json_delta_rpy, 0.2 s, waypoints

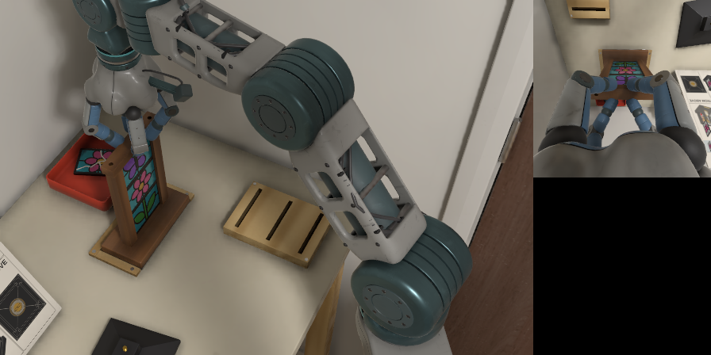R 656 -50 227, 2 0 -100, 46 89 1, 29, tips 0 -24 155, 24 0 155, 0 23 156, -23 0 156. Base. Camera -13 368 1064, 43 -46 -77, -72 -69 1

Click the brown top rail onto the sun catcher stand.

{"arm": {"position": {"x": 0.4, "y": -0.4, "z": -12.9}, "rotation": {"roll": -0.1, "pitch": 0.5, "yaw": 0.0}, "grip": 0.08, "thumb": {"thumb_x": 0.0, "thumb_y": 20.0, "thumb_z": -11.0}, "index": {"index_x": -32.0, "index_y": 0.0, "index_z": -19.0}, "middle": {"middle_x": 3.0, "middle_y": -32.0, "middle_z": -19.9}, "ring": {"ring_x": 32.0, "ring_y": 0.0, "ring_z": -20.0}}, "base": {"forward": 0.1, "left": 0.0, "turn_left": 0.0}}
